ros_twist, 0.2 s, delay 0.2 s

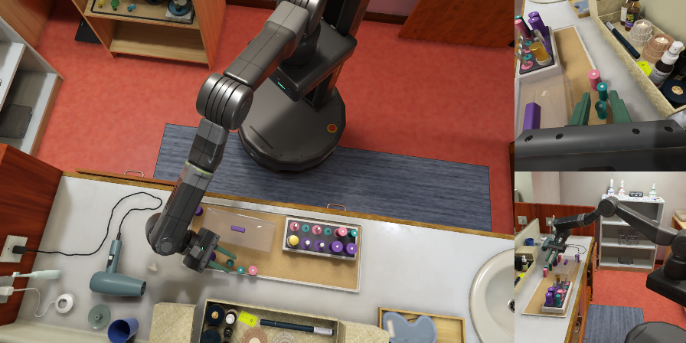R 681 373 78, -31 76 -57, 93 37 0, 30. Camera 621 437 1073, -18 -21 -96, -74 67 0

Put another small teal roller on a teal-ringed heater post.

twist: {linear: {x: -0.002, y: -0.001, z: -0.055}, angular: {x: 0.00, y: 0.00, z: 0.00}}
gripper: {position: 0.030}
